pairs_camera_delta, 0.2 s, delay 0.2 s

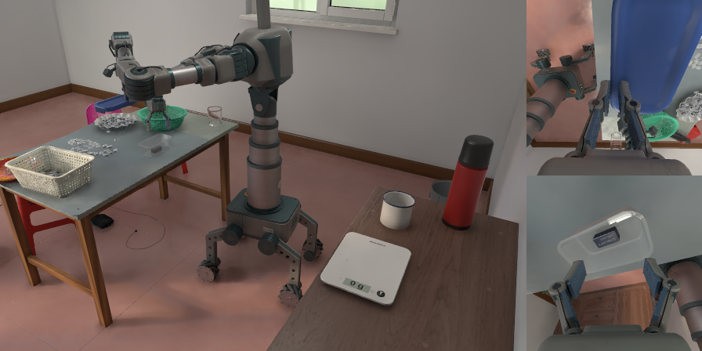R -487 -216 1928, 2 96 27, 80 -18 58, 80. L -534 -312 1656, -2 88 48, -86 -26 43, 11. Base. Camera 1480, 2 -88 -47

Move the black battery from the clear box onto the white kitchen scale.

R: position x=-11 y=+4 z=-19 rotation rx=+11.5 ry=-20.4 rz=-6.4 | L: position x=+0 y=+0 z=+0 rotation rx=+0.0 ry=-0.1 rz=+0.1 grip=-11
